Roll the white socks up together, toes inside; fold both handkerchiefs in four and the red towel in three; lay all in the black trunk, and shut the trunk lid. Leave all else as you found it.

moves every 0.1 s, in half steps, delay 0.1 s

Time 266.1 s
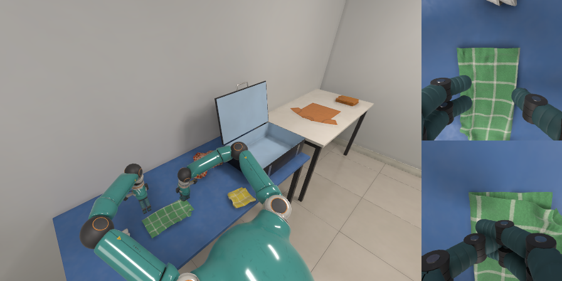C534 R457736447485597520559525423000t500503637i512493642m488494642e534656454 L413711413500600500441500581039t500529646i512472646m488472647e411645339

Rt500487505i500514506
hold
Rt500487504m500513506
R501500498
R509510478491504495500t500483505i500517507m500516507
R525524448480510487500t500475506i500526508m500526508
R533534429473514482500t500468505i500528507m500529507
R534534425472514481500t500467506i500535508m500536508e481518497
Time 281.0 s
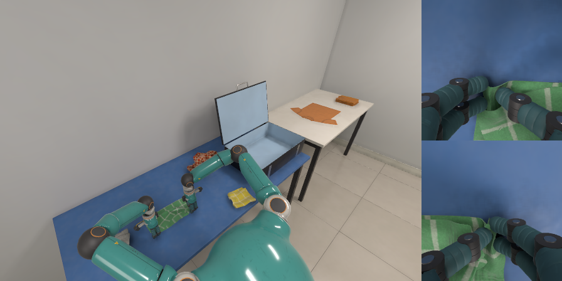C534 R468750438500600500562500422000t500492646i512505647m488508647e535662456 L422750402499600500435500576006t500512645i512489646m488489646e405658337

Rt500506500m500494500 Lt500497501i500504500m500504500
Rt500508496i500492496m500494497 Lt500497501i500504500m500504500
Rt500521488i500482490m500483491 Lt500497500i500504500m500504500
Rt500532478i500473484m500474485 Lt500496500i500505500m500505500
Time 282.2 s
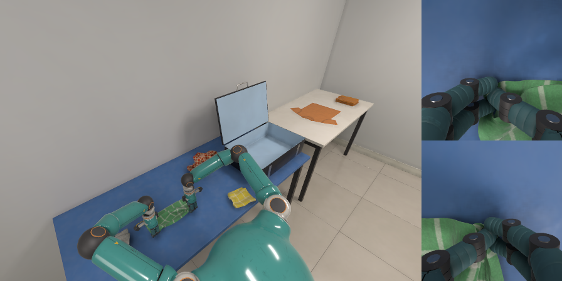C534 R468750438500600500562500422000t500496645i512501647m488504647e535662456 L422750402500600500435500576000t500502643i512500645m488498646e405658337

Lt500474482i500518488
Li500513491
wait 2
R498486504 L498486504
R495470506 L495470506
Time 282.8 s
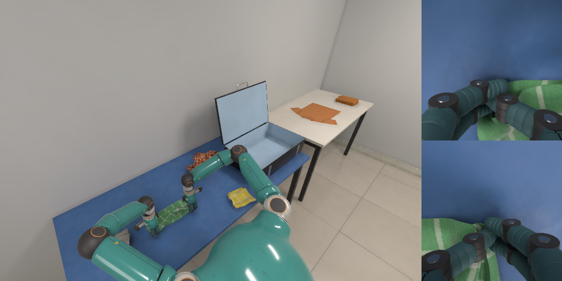C534 R469750438500600500562500422000t500496645i512501647m488504647e535662456 L422750402500600500435500576000t500500642i512508641m488498646e405657337

R494460508 L494460508
R495460506t500532477 L495460506
R495460506 L495460509
R494464508 L494464508
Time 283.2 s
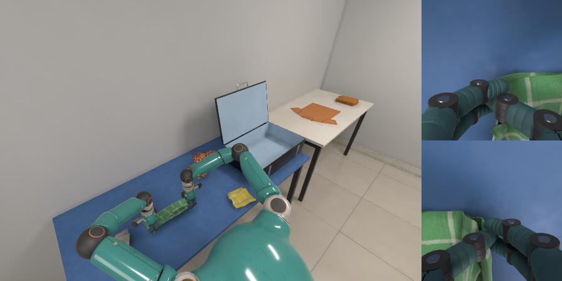C534 R467743440500600500562500422000t500496645i512501647m488504647e536659456 L421743403500600500434500576000t500500642i512508641m488498646e406655336

R495478504 L497478505
hold
R500500500 L500500500
hold
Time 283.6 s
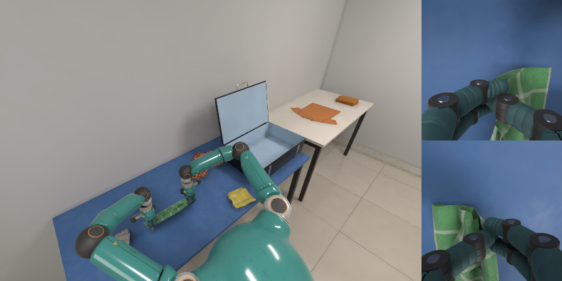C534 R467738441500600500562500422000t500496645i512501647m488504647e536657455 L420738404500600500434500576000t500500642i512508641m488498646e406653336

hold
hold
hold
hold
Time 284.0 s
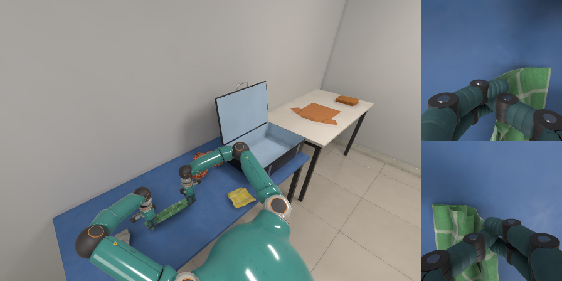C534 R467738441500600500562500422000t500496645i512501647m488504647e536657455 L420738404500600500435500576000t500500642i512508641m488498646e406653336

R495472506 L498472504
R490442511500498500500 L494444508
R487430511e501468489 L493430510e510472494
R486432513500498500500e499470488 L493432510500502500500e513470498
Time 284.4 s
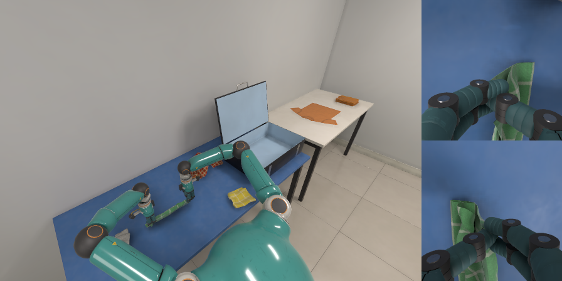C534 R465730442500600500563500422000t500496645i512501647m488504647e537655455 L419730405500600500435500576000t500500642i512508641m488498646e407651335

R486432513500498500500e499474488 L494434511
R487438511500498500500e497478489 L494438511
R494462508500498500500 L497460505
R496486503 L499486502
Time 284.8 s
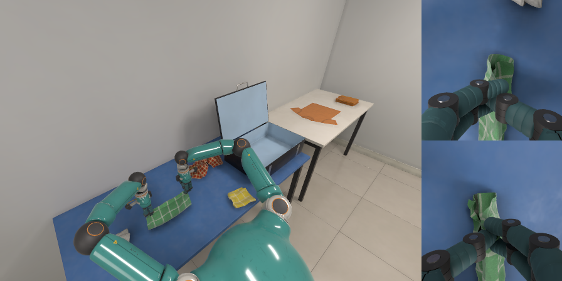C534 R462716445500600500564500423000t500496645i512501647m488504647e536649452 L418717407500600500435500576000t500500642i512508641m488498646e409646334

L500502500498502499500
hold
R500500500 L500500500
hold
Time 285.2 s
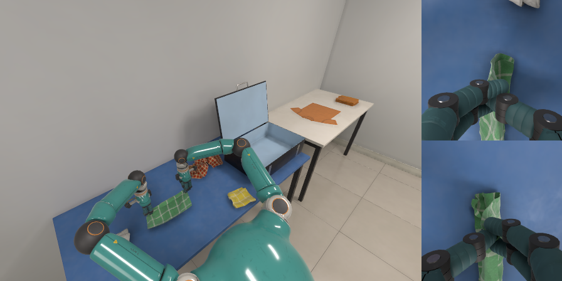C534 R462716445500600500564500423000t500496645i512501647m488504647e536649452 L418716407500600499436500577000t500500642i512508641m488498646e409645335

hold
hold
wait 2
R502458505 L502458505
R506414510 L505414512
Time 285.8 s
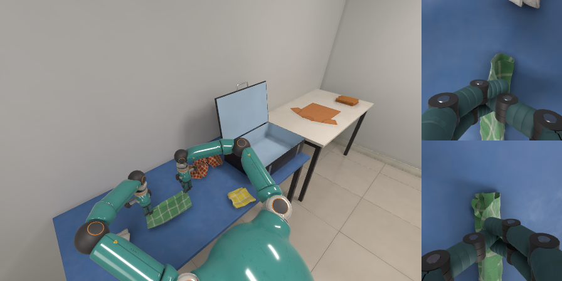C534 R462716445500600500564500424000t500496645i512501647m488504647e536649452 L418716407500600499436500577000t500500642i512508641m488498646e409645335

R508394511 L507394513
R508398511 L508398511500500500500
R505398512 L505400512
R503406511 L505406512
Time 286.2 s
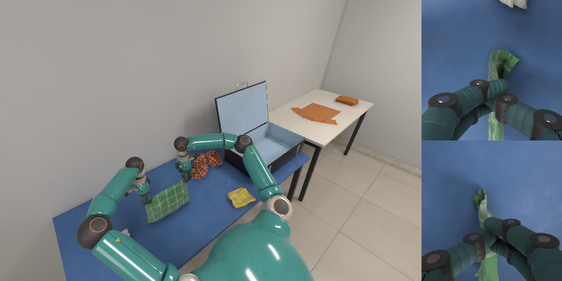C534 R464693448499600500564501424000t500496645i512501647m488504647e538640448 L419693410500600500436500576000t500500642i512508641m488498646e415637336

R503442506 L503442506
L504480502e511488501
R500500500e498494495
hold
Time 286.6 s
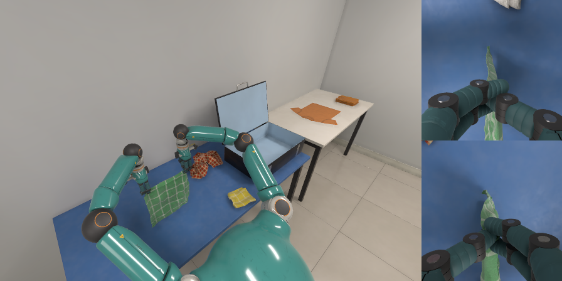C534 R464683449500600500564500424000t500496645i512501647m488504647e538638446 L420683411500600500436500577000t500500642i512508641m488498646e417634338

hold
hold
hold
hold
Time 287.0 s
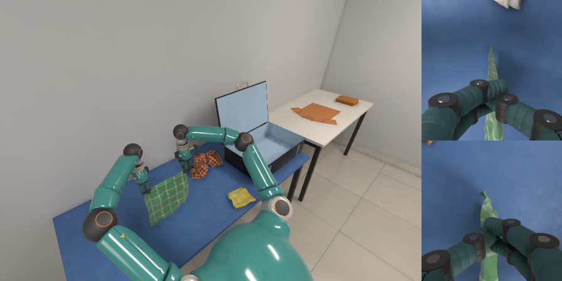C534 R464682449500600500565500424000t500496645i512501647m488504647e538637446 L420683411500600500436500577000t500500642i512508641m488498646e417634338

hold
hold
hold
hold
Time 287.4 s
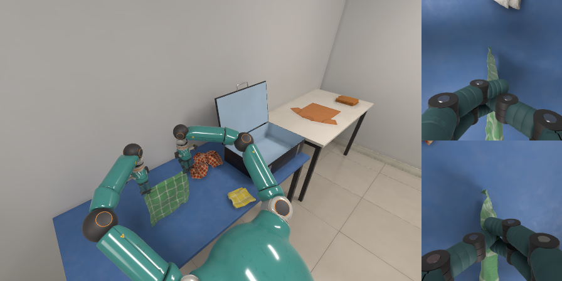C534 R464683449500600500564500424000t500496645i512501647m488504647e538637446 L420683411500600500436500577000t500500642i512508641m488498646e417634338

hold
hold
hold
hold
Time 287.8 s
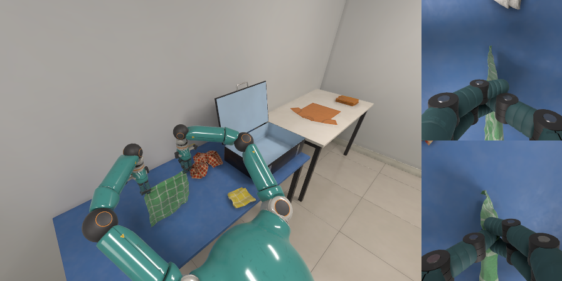C534 R464683449500600500564500424000t500496645i512501647m488504647e538637446 L420683411500600500436500577000t500500642i512508641m488498646e417634338

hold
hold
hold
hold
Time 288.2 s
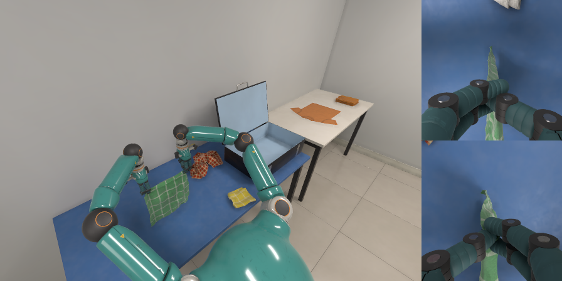C534 R464683449500600500564500424000t500496645i512501647m488504647e538637446 L420683411500600500436500577000t500500642i512508641m488498646e417634338

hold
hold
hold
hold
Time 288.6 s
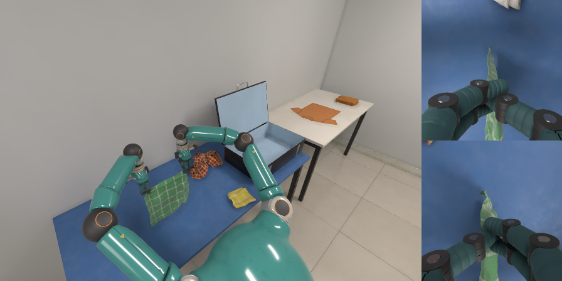C534 R464683449500600500564500424000t500496645i512501647m488504647e538637446 L420683411500600500436500577000t500500642i512508641m488498646e417634338

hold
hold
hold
R517538480 L516538479
R536574458 L537574456
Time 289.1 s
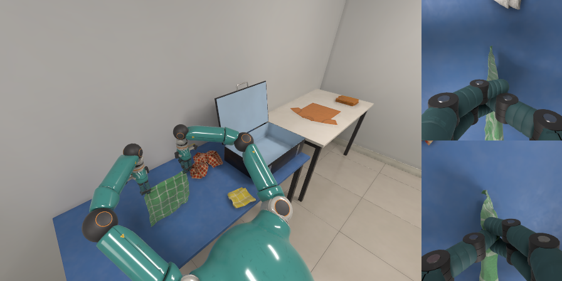C534 R465683449500600500564501424000t500496645i512501647m488504647e539637447 L420684411500600500436500576000t500500642i512508641m488498646e416635336

R547588445 L546588443
R548580442 L549580440e477510454
R553570437 L554570436e484504458
R558560431 L558560431e488500458
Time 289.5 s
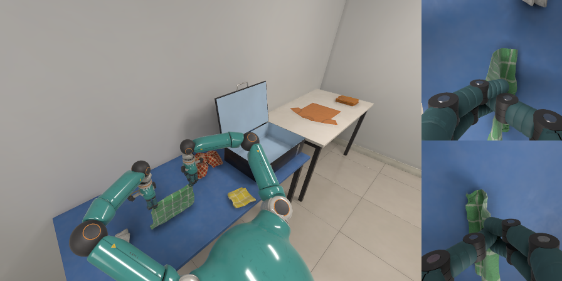C534 R473699438499600501564501424000t500496645i512501646m488504647e547640451 L428700400500600500436500576000t500500642i512508641m488498646e412637328

R564548425 L562548424
R563536427 L561534426
R541518451 L541518451
L514506482
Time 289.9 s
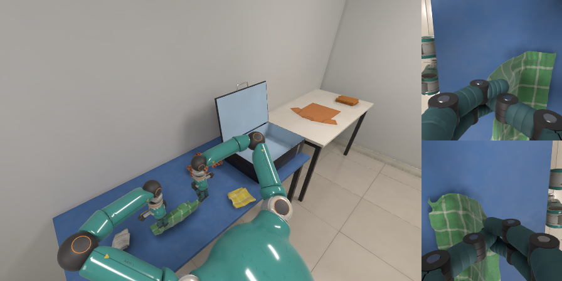C534 R488711421499600501564501424000t500496645i512501646m488504647e554640453 L443711384499600500436499577000t500500642i512508641m488498646e409637318

R500502500 L500502500
hold
hold
hold
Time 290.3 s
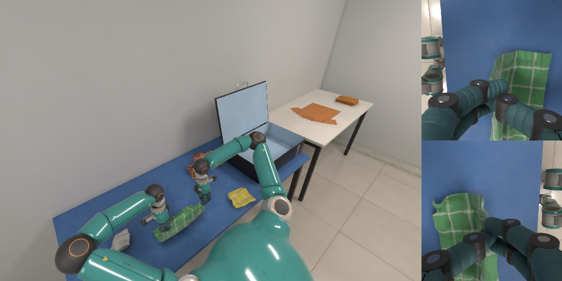C534 R488711421500600500564500423000t500496645i512501646m488504647e554640453 L443711383500600500436500577000t500500642i512508641m488498646e409637318

R500498500
L500500500
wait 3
R489536508496496498500e485512503 L494536503497496496500
R479570518494494495500e468532510 L486570509494494495500
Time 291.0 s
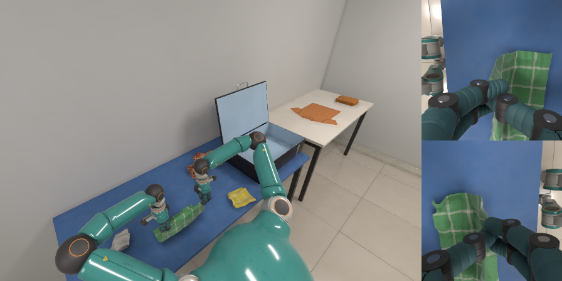C534 R488711421500600500565500424000t500496645i512501646m488504647e553641453 L443712383500600500436500576000t500500642i512508641m488498646e409639319

R473576526488494489500e460542513 L480576517488494489500
R472560528483496485500e458546512 L477560522483496485500
R471550530479498480500e452550509 L474550527479498480500
R470548532475500478500e447558506 L472548533475500478500
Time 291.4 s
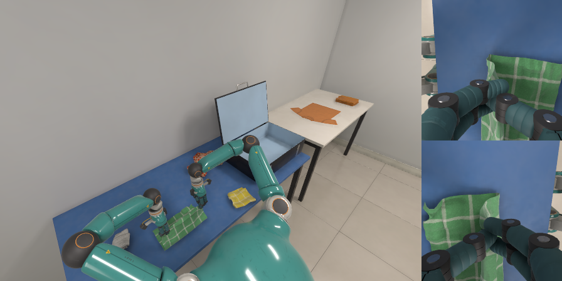C534 R483725425508599492567489426000t500496645i512500646m488504647e546648455 L440725386508599491433512573000t500500642i512508641m488498646e407644326

R467552537474500477500e441562501 L466552539476500476500
R464558540474500477500e433568494 L464558540476500476500
R461558540477500479500 L463556541477500479500
R461556540481500484500 L462556543481500484500t500476482
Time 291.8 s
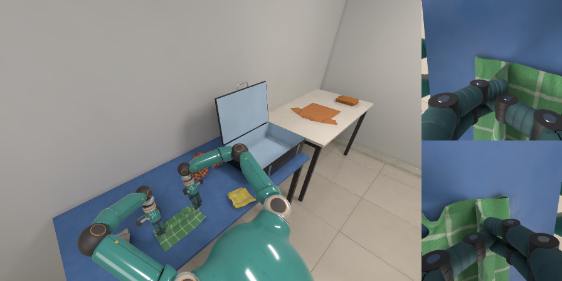C534 R475737434526592471562460432000t500496645i512500646m488504647e530666454 L432738394527592471438539568000t500500642i512508641m488498646e407660344

R463550541488500489500 L462552543488500489500
R466540539494500495500 L464542538494500495500
R479524523 L478524525
R493508510501500498500 L491508509500500500500
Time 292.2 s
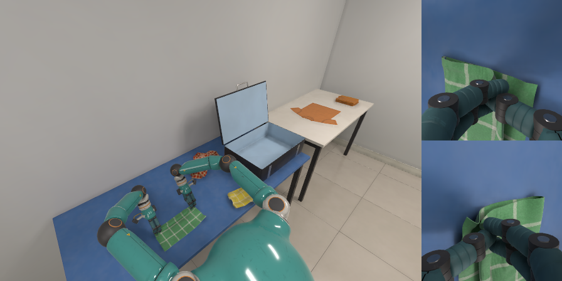C534 R469747441533587463559450436000t500496645i512500646m488504647e520676450 L426747401534587463442550564000t500500642i512508641m488498646e411670353

hold
R500500500
hold
hold
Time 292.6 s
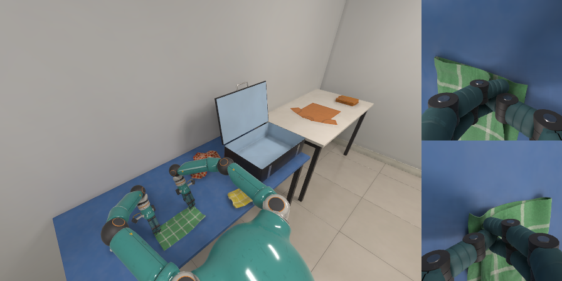C534 R468748442534587463559450436000t500496645i512500646m488504647e518677449 L425748402534587463442550564000t500500642i512508641m488498646e411671355

hold
Rt500528481i500479487m500478487 Lt500480486i500509494m500521488
Rt500509492i500497495m500494495 Lt500497496i500493501m500504495
Rt500488499i500515500m500512499 Lt500516502i500480504m500487500
Rt500482501i500521501m500517501 Lt500522504i500475505m500482501
Rt500481501i500521501m500519501 Lt500526505m500479502
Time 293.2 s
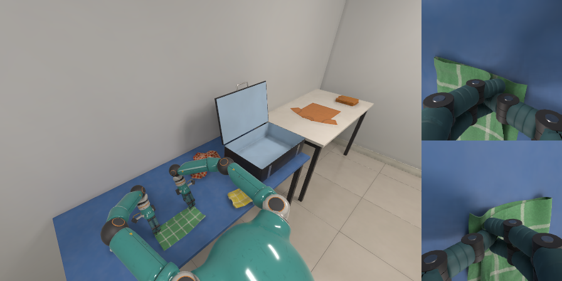C534 R468748442534587463559450436000t500494644i512503645m488506645e518677449 L425748402534587463442550564000t500500640i512503641m488497644e411671355

Rt500489501i500512501m500510501 Lt500523505i500477506m500486501
Rt500497500i500504500m500503500 Lt500507501m500495500
Lm500501500
Ri500499500 Lt500503502
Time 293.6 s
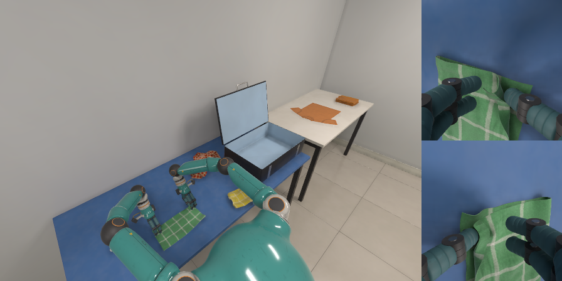C534 R468748442534587463559450436027t500478645i512522646m488522647e518677449 L425748402534587463442550564025t500521644i512481646m488477646e411671354

hold
Lt500504502
Rt500499501 Lt500505502
hold
R495500504 L495504504
R489498512501500503500 L489502512502500501500
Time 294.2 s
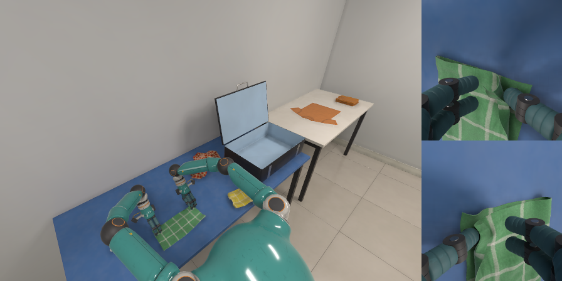C534 R468748442534587463559450436026t500478645i512521646m488521647e518677449 L425748403534587463441550564024t500521645i512479646m488479646e411671354

R485498517504500505500 L485502517503500504500t500506501
R481498519506500505500 L481500519504500505500
R481496519508500506500 L483500520508500506500t500505501
R483494520510500507500t500500499 L483498520511500510500
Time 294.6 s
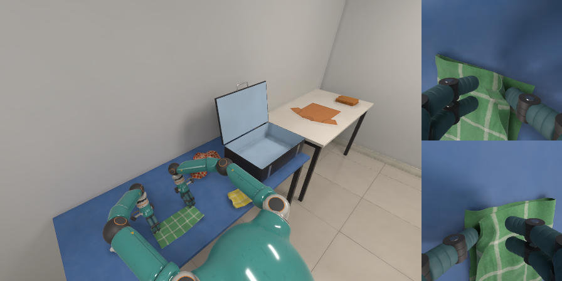C534 R465747445531588466560453435027t500477646i512521646m488521647e516677448 L422748406532588465440547565027t500523646i512479646m488479646e412671356

R485486517512500511500 L485488517513500514500
R489478512515500515500 L489476512515500515500t500501500
R495462506519500519500 L495462504519500516500t500497499
R502448501521500520500t500499500i500502500m500502500 L501448498522500518500t500498499i500498500m500498500
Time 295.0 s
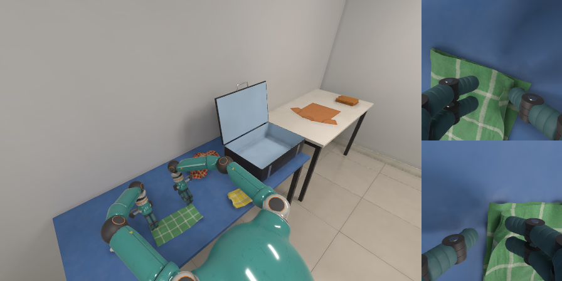C534 R461745449524593474563464431027t500478645i512521646m488521647e518673449 L418745409524593473437536569030t500526646i512479646m488479646e412667354

R512438490521500520500t500493500i500507500m500507500 L508438489522500518500t500504499i500493500m500493500
R521434482520500517500 L516434477520500517500t500505500e492430442
R534430470517500515500e562430510 L527430465517500515500
R544428460513500514500e568428504 L537426451513500514500
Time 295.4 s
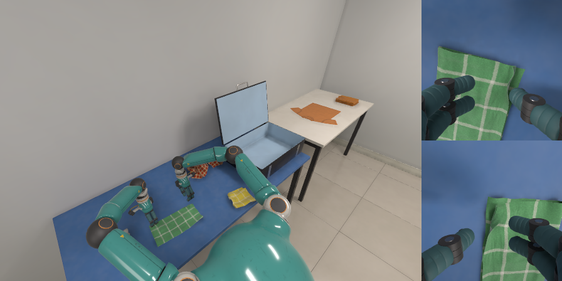C534 R463732448510599489567485427037t500472645i512526646m488526647e530659453 L419733408511599489433515573036t500528645i512474646m488474646e409654343

R552424453511500510500 L541424443511500510500
R554424452511500510500 L545424440511500510500
R542446463508500506500 L532446456508500506500
R520476483 L515476481
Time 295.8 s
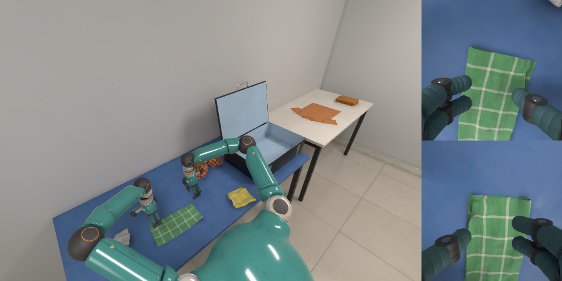C534 R474714437500600500568500426040t500471645i512528646m488528647e547643453 L429715395500600500433500574039t500529646i512472646m488472646e409640324

L502498496498500499500
L499502502
hold
hold
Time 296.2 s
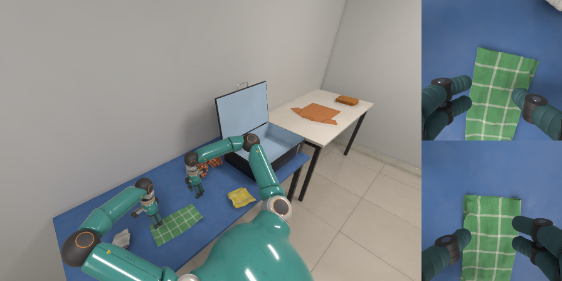C534 R476713437500600500568500426040t500471645i512528646m488528647e547643453 L429714394500600500432500574039t500529646i512472646m488472646e409640324

R484512487500474500500t500495500i500505500m500505500 L495494493
R465526477500446500500 L490488488
R457532471498436499500 L488484485500502500500
R458530472500436500500 L488484485
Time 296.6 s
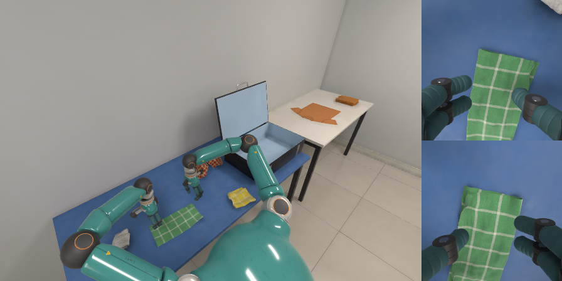C534 R472715434500600500581500441047t500467645i512531646m488531647e543645453 L429712393500600500432500574039t500529646i512472646m488472646e409640322

R460532472500438500500e454518489 L488484485500502500500
R460532472500438500500 L488484485500502500500
R458530472500436500500 L488486485500502500500
R458530472500436500500 L488486485500502500500
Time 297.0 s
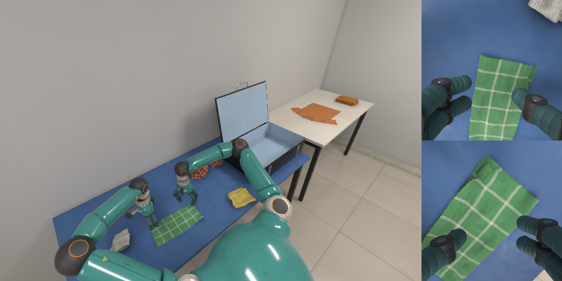C534 R463722428500600500599500484050t500466645i512533646m488533647e533650451 L426709389500600500434500575039t500529646i512472646m488472646e408640318

R460532472500436500500 L488484485
R460532472500436500500 L488484485500502500500
R458530472500436500500 L488484485
R462528473500440500500 L490486486500502500500
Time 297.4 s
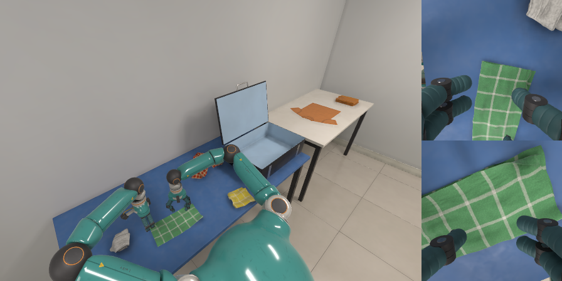C534 R455729422500600500595500531050t500466645i512533646m488533647e523657448 L423705386500600500435500576039t500529646i512472646m488472646e407640313

R477518484500464500500 L494492490
R494508495500488500500
R500500500499498502500
hold
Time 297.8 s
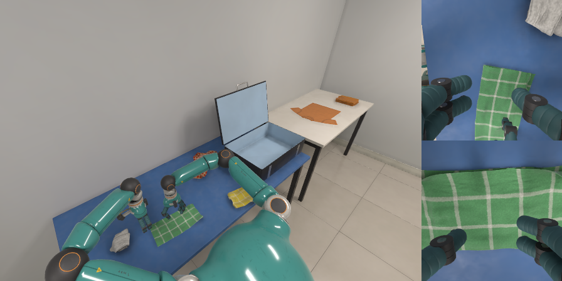C534 R449733418500600500582500557050t500466645i512533646m488533647e517661445 L422704384500600500435500576039t500529646i512472646m488472646e407640311

R500504500
R500528500
R500554500
R500562500e493524501
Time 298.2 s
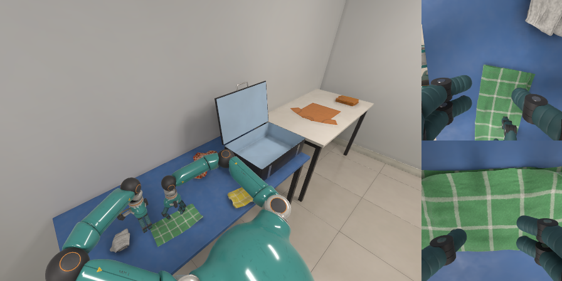C534 R449737418500600500582500557050t500466645i512533646m488533647e517664446 L422704384500600500435500576039t500529646i512472646m488472646e407640311

R500554500 Le504494502
R500546500
R500538500
R502524501
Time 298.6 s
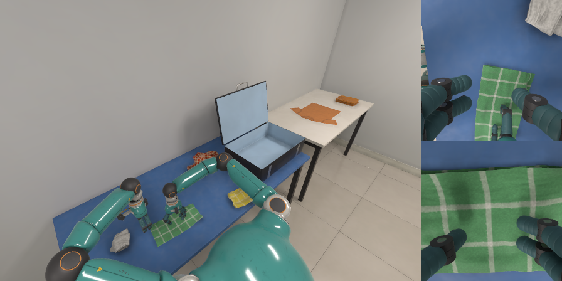C534 R449747418500600500582500557050t500466645i512533646m488533647e515667445 L422703384500600500435500576039t500529646i512472646m488472646e407639311

hold
hold
R499502502t500504500i500496500m500496500
Ri500495500m500495500
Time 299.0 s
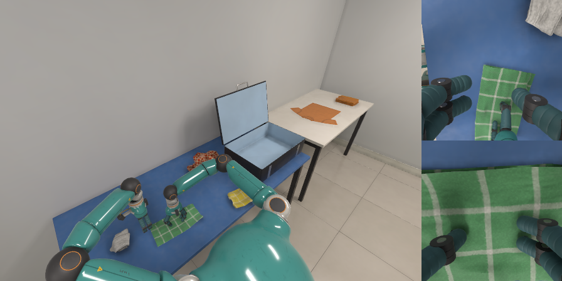C534 R449750418500600500582500557050t500466645i512533646m488533646e515669445 L422704384500600500435500576039t500529646i512472646m488472646e407639311

Rt500504500
Rt500504500i500495500m500495500
Rt500504500i500495500m500495500
Rt500504500i500495500m500495500
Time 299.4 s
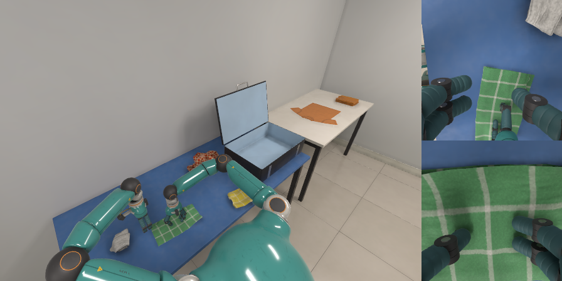C534 R449750418500600500582500557040t500471645i512527646m488527646e515669445 L422704384500600500435500576039t500529646i512472646m488472646e407639311

Rt500504500i500495500m500496500
Rt500504500i500496500m500496500
Rt500504500i500496500m500496500
Rt500504500i500496500m500496500
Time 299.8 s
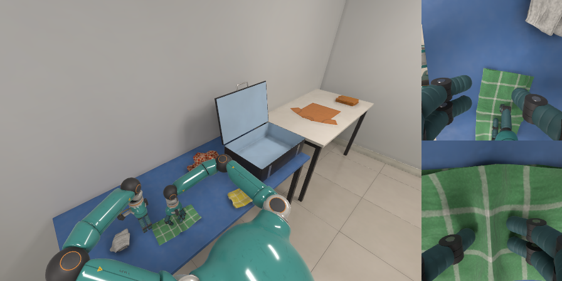C534 R449750418500600500582500557029t500476645i512522646m488522646e515669445 L422704384500600500435500576039t500529646i512472646m488472646e407639311

Rt500504500i500496500m500496500
Rt500504500i500496500m500496500
Rt500504500i500496500m500496500
Rt500504500i500496500m500496500
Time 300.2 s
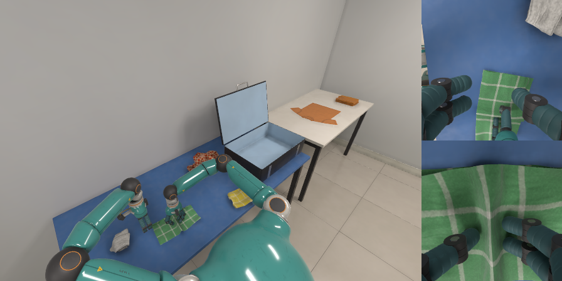C534 R449750418500600500582500557021t500480645i512518646m488518646e515669445 L422704384500600500435500576039t500529646i512472646m488472646e407639311

Rt500504500i500496500m500496500
Rt500504500i500496500m500496500
Rt500504500i500496500m500496500
Rt500504500i500496500m500496500
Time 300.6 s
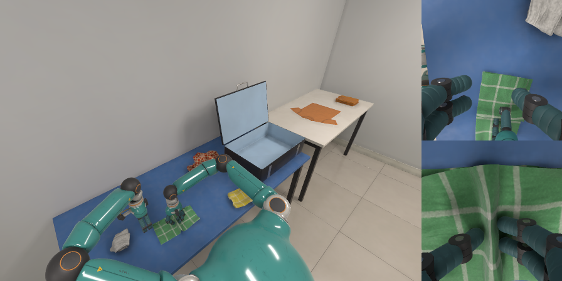C534 R449750418500600500582500557011t500485645i512513646m488513646e515669445 L422704384500600500435500576039t500529646i512472646m488472646e407639311

Rt500504500i500496500m500496500
Rt500504500i500496500m500496500
Rt500504500i500496500m500496500
Rt500504500i500496500m500496500
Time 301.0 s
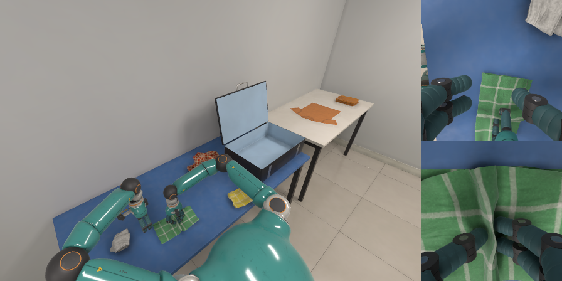C534 R449750418500600500582500557004t500488645i512509646m488510646e515669445 L422704384500600500435500576039t500529646i512472646m488472646e407639311

Rt500505500i500496500m500495500
Rt500505500i500495500m500495500
Rt500503500i500495500m500495500
Rt500500499i500494499m500494499
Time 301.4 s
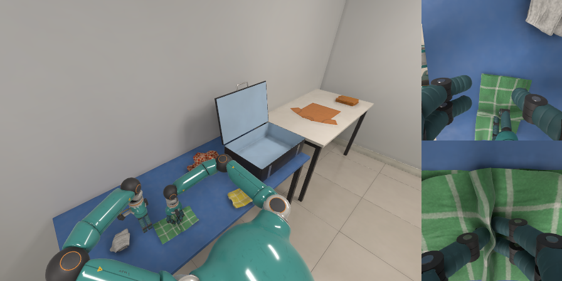C534 R449749418500600500582500557000t500490647i512506647m488507648e515669445 L422704384500600500435500576039t500529646i512472646m488472646e407639311

Rt500508496i500494497m500494497
Rt500522489i500485492m500485492
Rt500532480i500477486m500477486
Rt500535477i500474484m500474484
